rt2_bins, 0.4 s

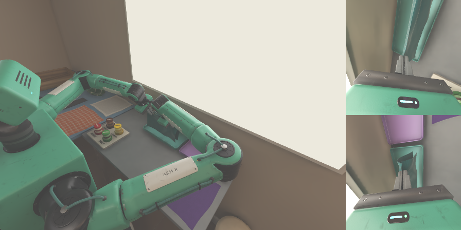R 625 -83 167, 48 3 -87, -87 -5 -49, 2. L 623 94 168, 50 3 -87, -86 -5 -50, 2. Base. Camera 78 -515 725, 64 51 -57, 65 -76 5

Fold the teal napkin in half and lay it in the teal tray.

0 198 135 122 132 74 124 246 200 134 123 132 74 124 248 128 128 128
